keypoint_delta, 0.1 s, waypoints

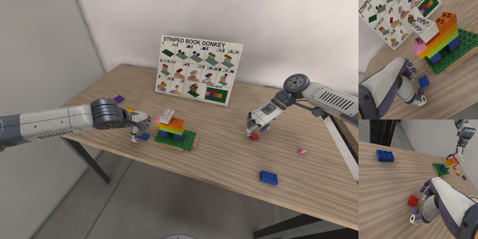R 322 471 379, 0 100 0, -93 0 -36, 30, tips 16 16 107, 16 78 107, 6 44 74, -10 40 66, -21 39 60. L -150 470 379, 0 100 0, -39 0 -92, 30, tips 16 -16 107, 16 -78 108, 6 -44 74, -10 -40 66, -21 -39 59. Base. Head -2 46. Camera 1245, 0 71 70, 100 0 0

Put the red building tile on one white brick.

R500500500499499501499499501t500500501i500501500m500500500r500500500l500500500 L500500500497500496502500504t500500500i500499501m500500500r500500499l500500500 B500500500 E498500
